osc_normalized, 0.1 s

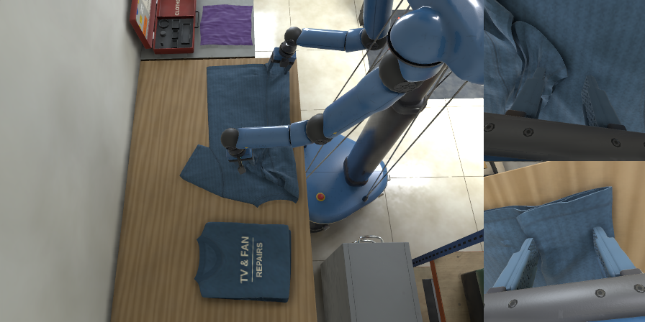R 329 -289 27, 25 0 -97, -97 0 -25, 70. L 477 175 43, -21 0 -98, 98 0 -21, 48. Base. Camera 449 789 1499, 3 -39 -92, -100 1 -3

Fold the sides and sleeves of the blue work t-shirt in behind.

[0.000, 0.000, 0.000, 0.000, 0.000, 0.000, -0.49, 0.004, -0.002, -0.017, -0.002, 0.042, 0.000, -0.02, 0.000, 0.000, 0.000]
